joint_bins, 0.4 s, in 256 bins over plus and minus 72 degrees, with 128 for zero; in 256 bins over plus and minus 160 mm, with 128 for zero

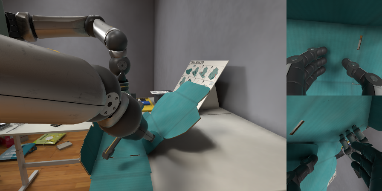R joints 69 51 -91 98 -24 19 -3, 564 -50 62, 16 85 -50, -81 40 43, 68, tips 0 -43 145, 23 43 147, 0 42 146, -23 43 147. L joints 96 16 -112 92 -69 5 76, 525 60 21, 0 0 -100, -1 100 0, 29, tips 0 24 145, 23 -22 147, 0 -23 147, -23 -25 147. Torso joints 738. Base. Camera 538 -509 269, 12 97 -22, 99 -12 -1

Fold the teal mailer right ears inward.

136 131 128 123 113 151 132 141 128 126 128 128 128 128 128 128 128 128 128 128 128 128 128 128 128 128 128 63 128 128 128 128 127 128 128 128 128 128 130 128 128 128 128 128
